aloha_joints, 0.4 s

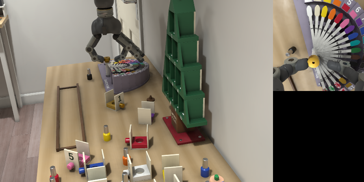R joints -25 72 -43 59 25 76 10, 772 68 74, 0 0 -100, 69 -72 0, 39, tips 0 -33 158, 30 124 157, 0 29 160, -30 124 157. Torso joints 817. Camera -6 -944 513, 61 68 -41, 72 -69 -6
[-0.438, 1.255, -0.751, 1.023, 0.429, 1.332, 0.167, 0.25, 0.000, -0.033, 0.158, 0.030, 0.124, 0.157, 0.000, 0.029, 0.160, -0.030, 0.124, 0.157, 0.817]

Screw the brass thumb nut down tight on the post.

[-0.451, 1.341, -0.903, 0.934, 0.542, 1.442, 0.789, 0.24, 0.000, -0.030, 0.158, 0.030, 0.125, 0.157, 0.000, 0.029, 0.160, -0.030, 0.124, 0.158, 0.818]
